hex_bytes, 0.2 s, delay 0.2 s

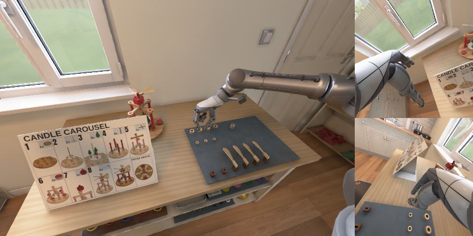R 110 429 425, -6 97 -24, -100 -6 1, 3, tips 16 36 134, 17 65 135, 7 47 80, -11 44 71. L -539 158 233, 1 100 0, 41 0 -91, 104, tips 9 10 133, 25 -112 135, 6 -113 135, -11 -113 131. Base. Camera 1385, 0 66 75, 100 0 0

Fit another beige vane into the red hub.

92562F90C84981472CF63800800800800800800800800800800800800800800800800800800000800800800800800800800800800800800800800800800
